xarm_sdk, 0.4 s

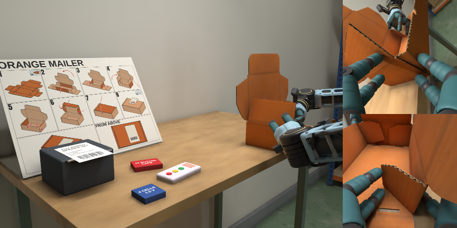R 443 -95 811, 9 95 -30, 100 -8 4, 48, tips 18 -32 131, 19 32 131, -19 31 131, -19 -32 131. L 359 123 837, 38 -91 -16, -55 -9 -83, 49, tips 19 33 131, 19 -32 131, -19 -32 131, -19 32 131. Base. Camera 120 947 1057, 60 -78 -19, -80 -61 -1
right.set_servo_cartesian([443.5, -94.6, 810.8, 172.9, -72.2, 92.3])
right.set_gripper_position(363)
right.move_thumb(18.1, -32.0, 131.1)
right.move_index(18.6, 31.9, 131.4)
right.move_middle(-18.6, 31.4, 130.9)
right.move_ring(-18.6, -31.8, 131.2)
left.set_servo_cartesian([359.5, 123.2, 836.8, -101.0, -32.6, -151.2])
left.set_gripper_position(371)
left.move_thumb(18.7, 32.9, 131.1)
left.move_index(18.6, -32.1, 131.0)
left.move_middle(-18.6, -31.7, 130.9)
left.move_ring(-18.6, 32.3, 131.2)
base.move(0.0, 0.0, 0.0)

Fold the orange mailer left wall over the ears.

right.set_servo_cartesian([442.7, -93.0, 804.3, 170.4, -71.7, 94.6])
right.set_gripper_position(245)
right.move_thumb(19.1, -31.0, 131.1)
right.move_index(18.6, 21.9, 130.2)
right.move_middle(-18.6, 31.8, 130.9)
right.move_ring(-18.6, -28.1, 131.8)
left.set_servo_cartesian([368.0, 102.7, 857.2, -125.5, -18.2, -149.1])
left.set_gripper_position(363)
left.move_thumb(18.8, 32.4, 131.6)
left.move_index(18.6, -32.1, 131.6)
left.move_ring(-18.6, 31.9, 131.5)
